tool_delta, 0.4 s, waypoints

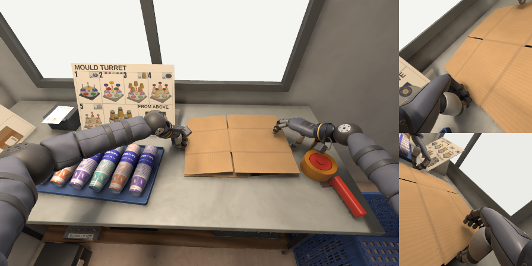R 339 563 521, -24 93 27, -59 -36 73, 65, tips 8 4 123, 21 83 125, 4 84 125, -12 83 122, -28 85 109. L -72 599 498, 9 99 -13, -37 -9 -93, 0, tips 13 -43 123, 22 -47 123, 4 -47 123, -12 -49 121, -28 -53 109. Base. Head 4 46. Camera 1393, 0 72 70, 100 0 0

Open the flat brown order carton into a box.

R507507500497503502483t522524499i500500500m500500500r500500500l500500500 L506501507499502501500t506470485i498508495m500505497r500497501l500499500 B500500500
